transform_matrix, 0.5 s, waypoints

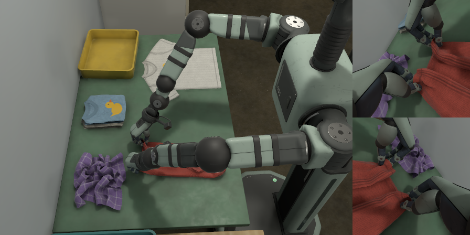R 580 -80 805, -9 12 -99, 95 30 -5, 0, tips 14 29 105, 18 41 105, 5 43 105, -11 38 102. L 589 21 804, -11 -9 -99, -86 50 5, 0, tips 13 -30 105, 18 -43 106, 4 -43 106, -10 -39 102. Base. Camera 480 678 1920, -2 -62 -79, -100 5 -1
right matrix: -0.288 0.954 -0.088 0.580 0.947 0.297 0.121 -0.080 0.141 -0.048 -0.989 0.805; gripper: 0.000; thumb: 0.014 0.029 0.105; index: 0.018 0.041 0.105; middle: 0.005 0.043 0.105; ring: -0.011 0.038 0.102
left matrix: -0.495 -0.862 -0.107 0.589 -0.859 0.505 -0.090 0.021 0.132 0.047 -0.990 0.804; gripper: 0.000; thumb: 0.013 -0.030 0.105; index: 0.018 -0.043 0.106; middle: 0.004 -0.043 0.106; ring: -0.010 -0.039 0.102
base: 0.000 0.000 0.000

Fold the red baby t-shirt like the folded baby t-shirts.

right matrix: -0.288 0.954 -0.086 0.556 0.947 0.297 0.121 -0.077 0.141 -0.047 -0.989 0.858; thumb: 0.017 0.065 0.087; index: 0.015 0.021 0.095; middle: 0.004 0.033 0.100
left matrix: -0.496 -0.862 -0.106 0.565 -0.859 0.505 -0.091 0.024 0.132 0.046 -0.990 0.855; thumb: 0.017 -0.065 0.087; index: 0.016 -0.022 0.095; middle: 0.004 -0.031 0.099; ring: -0.010 -0.038 0.102
